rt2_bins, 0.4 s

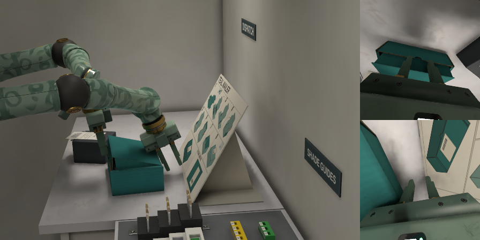R 679 -22 34, 36 -1 -93, 93 -5 36, 29. L 478 -14 102, 18 0 -98, 3 100 0, 40. Base. Camera 388 -1550 610, 20 94 -27, 98 -21 -3

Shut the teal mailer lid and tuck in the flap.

0 129 128 127 128 128 128 185 145 127 136 128 128 128 162 128 128 128
